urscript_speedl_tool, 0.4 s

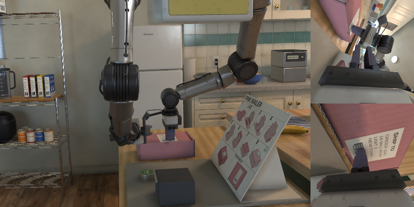R 51 421 1576, -1 100 9, -12 -10 99, 0. L -44 354 1433, 46 18 87, -3 -97 22, 14. Base. Camera 506, -1 17 99, 100 3 0

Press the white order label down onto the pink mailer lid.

speedl(in_tool([0.003, 0.011, -0.076, 0.00, 0.00, 0.00]), a=5) # right
rq_move(146) # right
speedl(in_tool([0.000, 0.000, 0.000, 0.00, 0.00, 0.00]), a=5) # left
rq_move(216) # left
set_base([0.000, 0.000, 0.000])
